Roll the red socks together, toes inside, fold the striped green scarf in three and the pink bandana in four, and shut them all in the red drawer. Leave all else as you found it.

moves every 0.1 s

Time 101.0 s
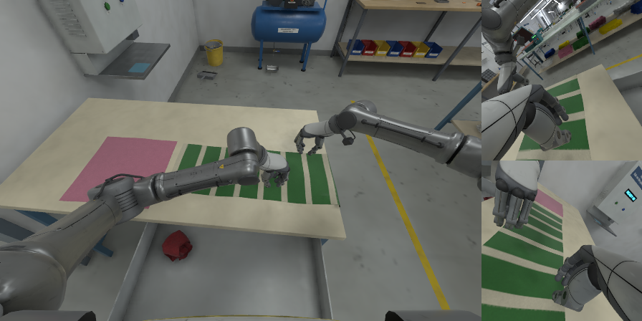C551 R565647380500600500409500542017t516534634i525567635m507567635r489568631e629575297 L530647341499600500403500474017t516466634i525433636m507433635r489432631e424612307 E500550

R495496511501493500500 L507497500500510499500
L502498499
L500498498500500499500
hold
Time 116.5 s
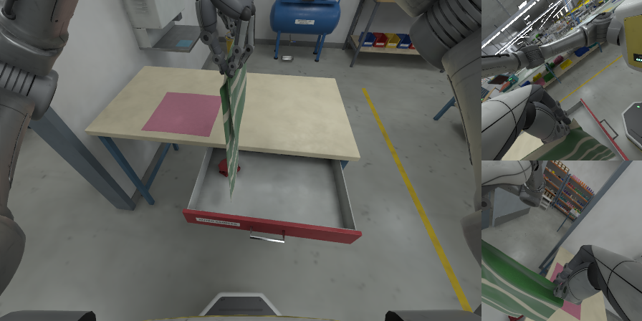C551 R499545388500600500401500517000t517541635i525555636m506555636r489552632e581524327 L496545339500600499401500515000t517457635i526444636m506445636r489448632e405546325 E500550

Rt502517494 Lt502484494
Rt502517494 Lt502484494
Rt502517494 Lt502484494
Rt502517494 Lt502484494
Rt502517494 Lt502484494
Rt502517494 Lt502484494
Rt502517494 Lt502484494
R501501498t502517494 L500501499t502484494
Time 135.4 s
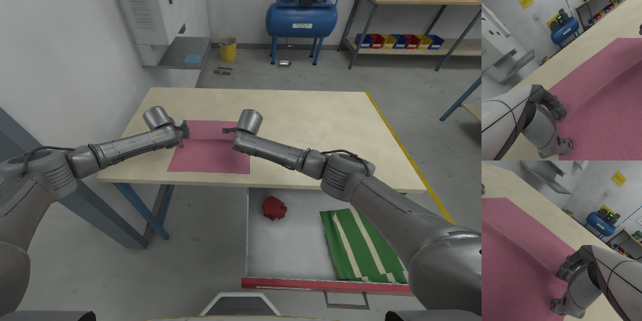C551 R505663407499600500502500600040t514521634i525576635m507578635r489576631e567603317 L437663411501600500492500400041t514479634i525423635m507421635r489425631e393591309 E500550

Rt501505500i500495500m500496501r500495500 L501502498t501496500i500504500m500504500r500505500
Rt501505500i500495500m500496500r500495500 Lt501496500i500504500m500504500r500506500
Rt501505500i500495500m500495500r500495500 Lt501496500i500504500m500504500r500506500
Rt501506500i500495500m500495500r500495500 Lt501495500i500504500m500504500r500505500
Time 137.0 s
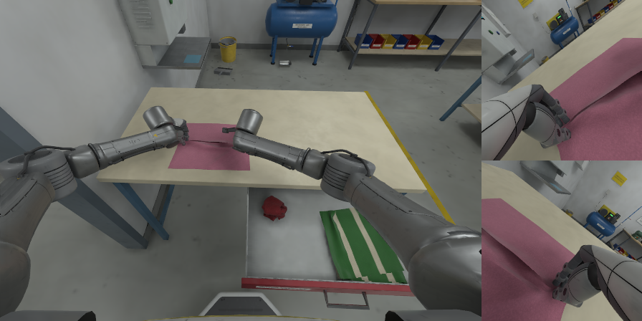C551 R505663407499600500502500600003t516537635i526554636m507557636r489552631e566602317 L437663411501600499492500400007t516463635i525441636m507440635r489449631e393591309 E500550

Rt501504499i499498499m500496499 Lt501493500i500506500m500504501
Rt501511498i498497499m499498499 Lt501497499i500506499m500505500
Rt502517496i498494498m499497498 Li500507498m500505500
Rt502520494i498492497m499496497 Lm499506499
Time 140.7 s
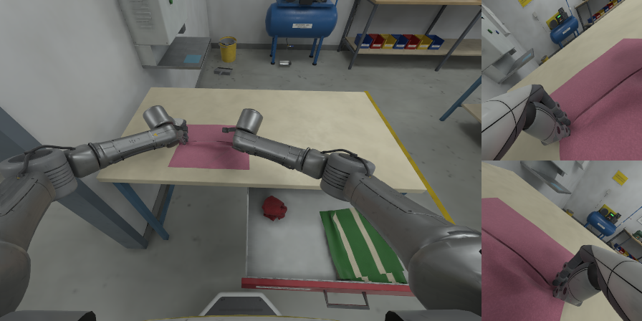C551 R505663407499600499502501600000t517540635i526554635m507556636r489552631e566602317 L437663410502600499493499400000t517460635i525445636m507444635r489449631e394590309 E500550

R502488500t502518494 L500487500t502483494e498490504
R501480500t502518494 L501479500t502483494
R501476499t502518494 L501475499t502483494
R501479499t502518494 L501479499t502483494
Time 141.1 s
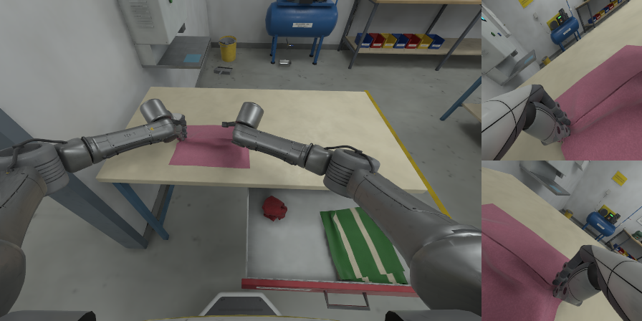C551 R505656407499600499502501600000t517540635i526554635m507556636r489552631e569600318 L437656410501600499493499400000t517459635i525445636m507444635r489449631e391585309 E500550

R501486499t502518494 L501485499t502483494
R501493500t502518494 L500492500t502483494
Rt502518494 Lt502483494
Rt502518494 Lt502483494
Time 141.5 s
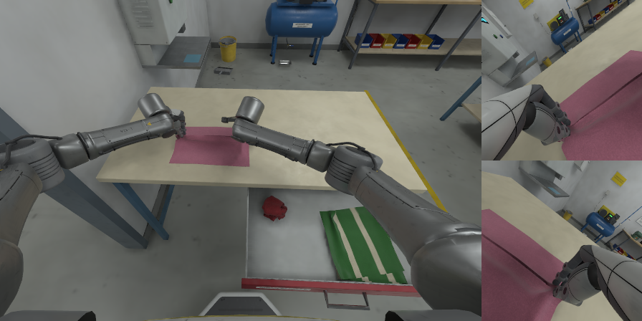C551 R505652407499600499502501600000t517540635i526554636m507556636r489552631e569598318 L437652411501600499493499400000t517459635i525445636m507444635r489449631e390583309 E500550

Rt502518494 Lt502483494
Rt502518494 Lt502483494
Rt502518494 Lt502483494
Rt502518494 Lt502483494
R502494497t502518494 L502494497t502483494
R503487494t502518494 L503487494t502483494
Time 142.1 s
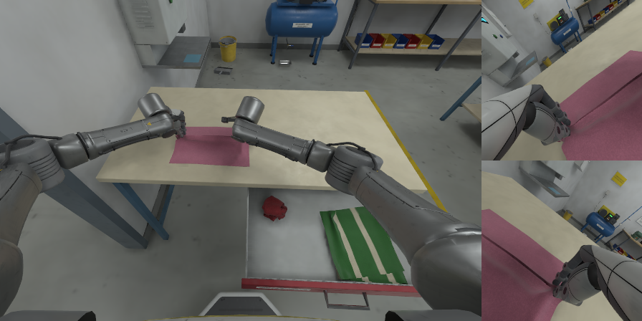C551 R506651407499600499502501600000t517540635i526554636m507556636r489552631e570598318 L437651410502600499493499400000t517459635i525445636m507444635r489449631e390583309 E500550

R504477490t502518494 L505477490501500501500t502483494
R505468486t502518494 L506468485t502483494
R508462480t502518494e518489503 L509461480t502483494
R511459476500500499500t502518494e522487502 L512458476499500501500t502483494
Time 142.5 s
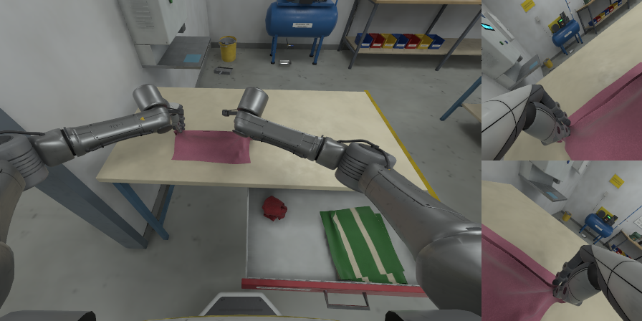C551 R508639401499600499502501600000t517540635i526554636m507556636r489552631e577596319 L439639405501600500493500400000t517459635i525445636m507444635r489449631e384578307 E500550

R516463471499500499500t502518494e525490499 L518463471498501501500t502483494
R521470466497500500500t502518494 L523469466497501500500t502483494
R526477462496500500500t502518494 L527476461496500500500t502483494e496487501
R530482458495500499500t502518494 L530482458496500501500t502483494
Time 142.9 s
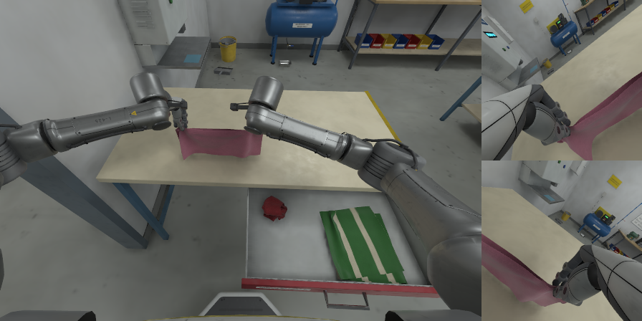C551 R516625387499600498502502600000t517540635i526554636m507556636r489552631e590594316 L448625390500600497492497400000t517459635i525445636m507444635r489449631e380571306 E500550

R530486456494500499500t502518494 L530486456495500501500t502483494
R528488455494500500500t502518494 L529488455494500500500t502483494
R524491453494500500500t502518494e528501484 L524491453494500500500t502483494
R520495451494500500500t502518494e524501485 L520495451494500501500t502483494
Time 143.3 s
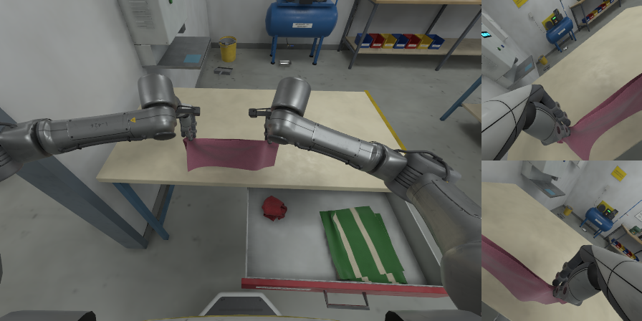C551 R526620370499600492502508600000t517540635i526554636m507556636r489552631e604595309 L459620374499600492493492401000t517459635i525445636m507444635r489449631e379570306 E500550

R514501450494500499500t502518494e522500486 L515501449494500501500t502483494
R509506450494500499500t502518494e521494489 L510506449494501500500t502483494
R506513456494500500500t502518494e517499488 L507513456494501500500t502483494
R505521466494500500500t502518494 L505522466495500500500t502483494
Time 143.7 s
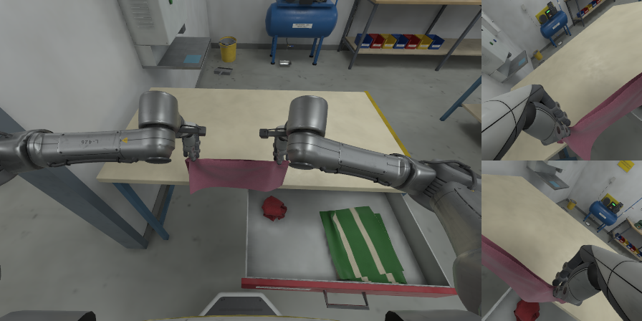C551 R532623347499599484502516599000t517540635i526554636m507556636r489552631e613595303 L464623350499599484492484402000t517459635i525445636m507444635r489449631e378572305 E500550

R504530484t502518494 L504530484t502483494
R503534502t502518494 L503534502498500500500t502483494
R502535519t502518494 L502535519t502483494e510515503
R502532532499499500500t502518494 L502533532t502483494
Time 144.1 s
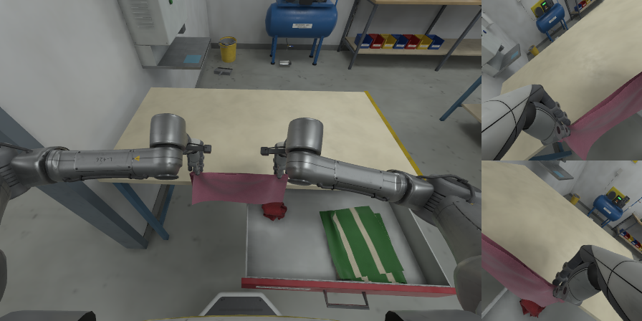C551 R533635345500598481502520598000t517540635i526554636m507556636r489552631e614601298 L466635348499598480493480402000t517459635i525445636m507444635r489449631e380580304 E500550

R502528541t502518494 L502528542500500500500t502483494
R502525546t502518494 L502524546t502483494
R502522548t502518494 L502521548t502483494
R502521549t502518494 L502521549t502483494
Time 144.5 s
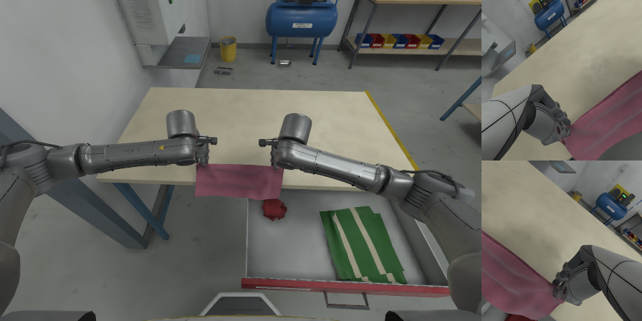C551 R534649366500598479501521598000t517540635i526554636m507556636r489552631e608602302 L467649369498598479492479403000t517459635i525445636m507444635r489449631e389585308 E500550

R502519549t502518494 L502519548t502483494e528505517
R502517546t502518494 L502517546t502483494e529503517
R502514541t502518494 L502515541t502483494e529503515
R502512536t502518494 L502512536t502483494
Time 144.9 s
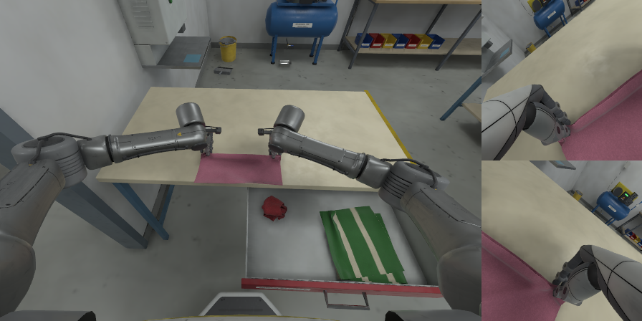C551 R535657386500598478501522598000t517540635i526554636m507556636r489552631e599601308 L468657389498598479492479403000t517459635i525445636m507444635r489449631e401586315 E500550

R501509529t502518494 L501509529t502483494
R500507521t502518494 L501506521t502483494
R500503512t502518494 L501503512t502483494
Rt502518494 Lt502483494
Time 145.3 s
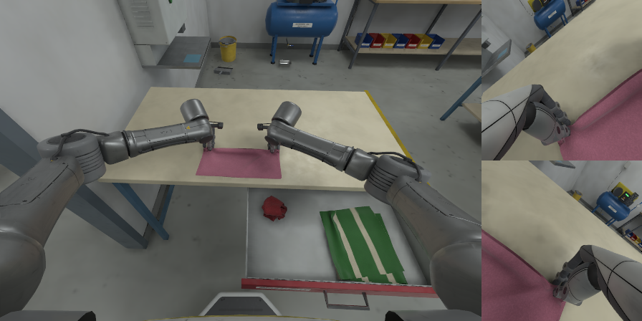C551 R536661396500598479501521598000t517540635i526554636m507556636r489552631e592600311 L468661399499598479492479402000t517459635i525445636m507444635r489449631e409587318 E500550

Rt502518494 L500498499t502483494
Rt502518494 Lt502483494
Rt502518494 Lt502483494
Rt502518494 Lt502483494
Rt502518494 Lt502483494
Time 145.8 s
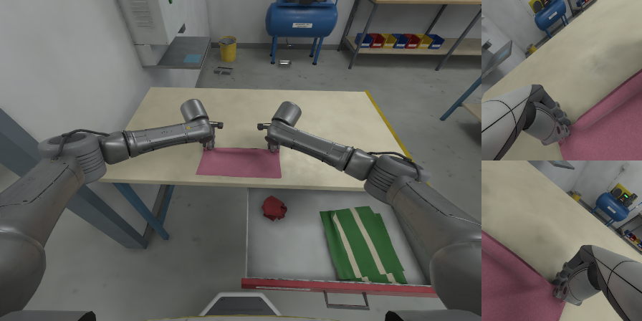C551 R536661396500598480501520598000t517540635i526554636m507556636r489552631e592600312 L468661400499598480492480402000t517459635i525445636m507444635r489449631e409587318 E500550

R499499499t502518494 L499500499t502483494
Rt502518494 Lt502483494
Rt502518494 Lt502483494
Rt502518494 Lt502483494
Rt502518494 Lt502483494
Rt502516495i497492497m499496498r500501501 Lt502485495i498508497m499503498r500499500
Rt500506497i499501500m500503499r500508501 Lt500494497i500499499m500496499r500491501
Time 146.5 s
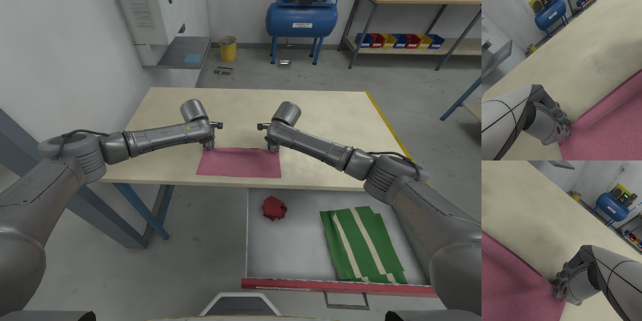C551 R536661396500598480501520598000t517540635i526554636m507556636r489552631e592600312 L468661400499598480492480402000t517459635i525445636m507444635r489449631e409587318 E500550

Rt499493499i499513501m500513500r500518501 L500498499t499507499i501486501m500486500r500485501
Rt498486499i500519500m500513499r500521500 Lt498514500i500482500m500486500r500482500
Rt497485500i500519500m500515500 Lt497516501i500483500m500486501
Ri500510499 Lt498509500r500490499
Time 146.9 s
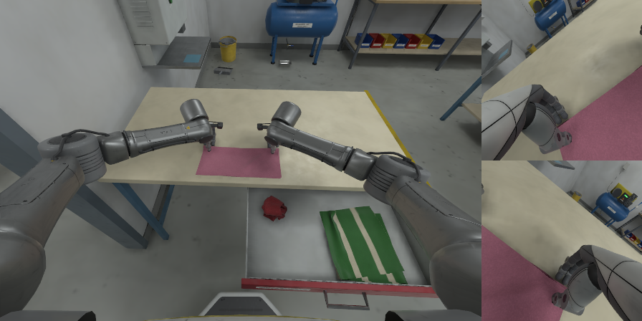C551 R536661396500598480501520598029t515528634i525574636m507572635r489574632e592600312 L468661400499598480492480402029t515472634i525427636m507428635r489429631e409587318 E500550

Rt500497500m500505500 Li500497499
hold
hold
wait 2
R500498500
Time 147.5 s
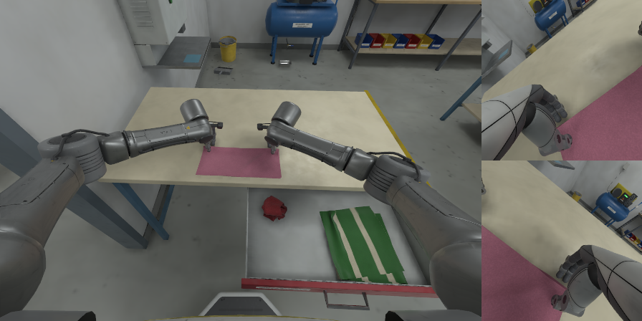C551 R536661396500598480501520598032t515526634i525575635m507575635r489575632e592600312 L468661400499598480492480402032t515473634i525425635m507425636r489425631e409587318 E500550

hold
L500498499
R500498500501500500500 L500498500501500500500
R500498503502500500500 L500498503502500500500
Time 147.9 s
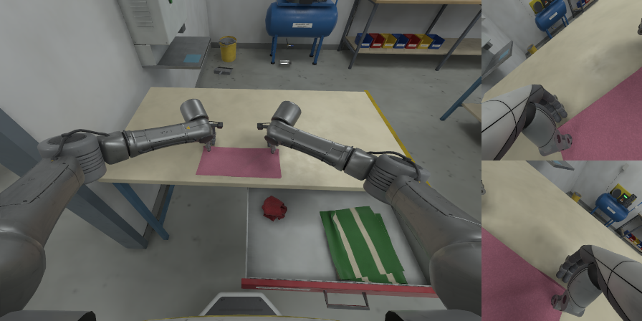C551 R536661397500598481501519598032t515526634i525575635m507575635r489575632e592600312 L468661400499598481492481402032t515473634i525425635m507425636r489425631e409587318 E500550

R501499507504500500500 L500499507503500500500
R501499513506500500500 L501499513505500500500
R501497515507500500500 L501496515508500499500
R500490514508500500500 L501490513509500499500
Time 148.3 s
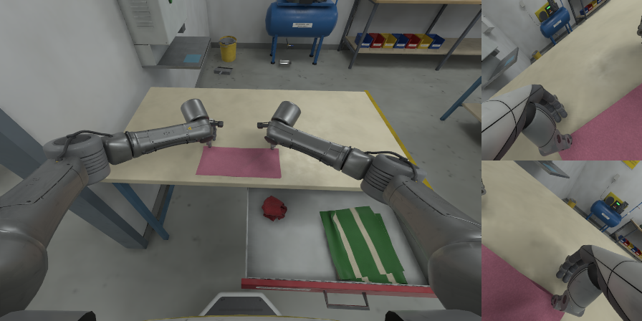C551 R536660403500599489501511599033t515526634i525575635m507575635r489575632e590600312 L468660406499599490492490401032t515473634i525425635m507425636r489425631e410588318 E500550

R499484509509498500500 L501485507509502499500
R497479502508494500500 L503480498507506499500
R493479495505489500500 L506479487505511499500
R489482491503483500500 L510481479503517499500e481488496
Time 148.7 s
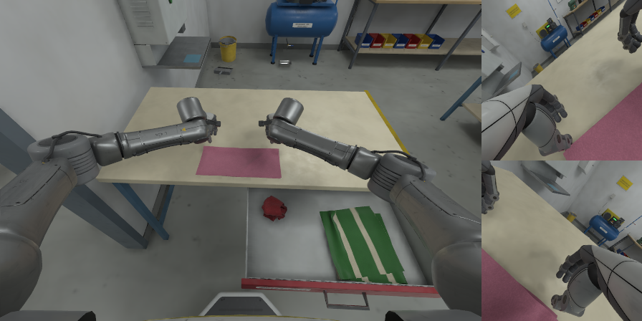C551 R534653405500600499492501600032t515526634i525575635m507575635r489575632e594599312 L470653406500600499483499401032t515473634i525425635m507425636r489425631e405587317 E500550

R485487490502478501500 L513486473502522500500e482486497
R483491490501475501500 L516491470501526500500e485487498
R483494490500473501500 L517495469499528499500e487485499
R482494490499472500500 L517495468499528499500e490482501
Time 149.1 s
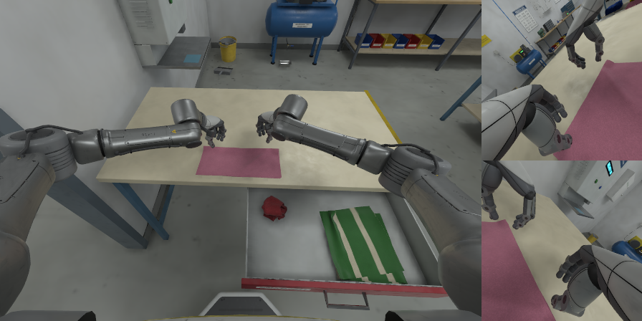C551 R526648401500600501452500588032t515526634i525575635m507575635r489575632e599594313 L477648392500600501444501417032t515473634i525425635m507425636r489425631e397581315 E500550

R482494490499472500500 L516494468499528500500
R482494490500472501500 L516494468499528500500
R482494490500473501500 L517495468499528499500
R483494490500474501500 L517495470499527499500
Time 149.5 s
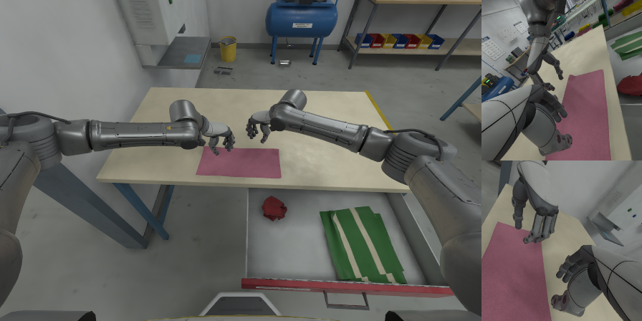C551 R519647397500600501423500564032t515526634i525575635m507575635r489575632e598586317 L483647381500600501418501443032t515473634i525425635m507425636r489425631e394572316 E500550

R484495491499475501500 L515495472499524500500
R486495492499479500500 L512496476499520500500
R489496494500485500500 L509497482499515500500
R495498496500493500500 L505498490499508500500
